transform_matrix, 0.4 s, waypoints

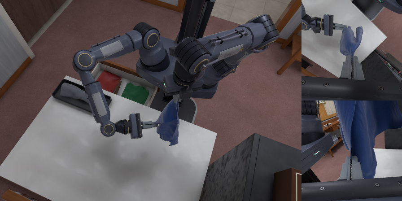R 427 -6 978, -51 84 -18, 86 48 -18, 2. L 441 57 1307, 0 0 -100, -56 83 0, 3. Base. Camera 809 70 1940, -45 -13 -88, -36 93 5
right matrix: 0.064 0.858 -0.509 0.427 0.241 0.482 0.842 -0.006 0.968 -0.177 -0.176 0.978; gripper: 0.002
left matrix: -0.827 -0.562 -0.001 0.441 -0.562 0.827 -0.004 0.057 0.003 -0.003 -1.000 1.307; gripper: 0.003
base: 0.000 0.000 0.000

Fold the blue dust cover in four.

right matrix: 0.057 0.860 -0.508 0.427 0.241 0.482 0.843 -0.009 0.969 -0.170 -0.180 0.979; gripper: 0.000
left matrix: -0.828 -0.561 -0.001 0.441 -0.561 0.828 -0.004 0.057 0.003 -0.002 -1.000 1.307; gripper: 0.005
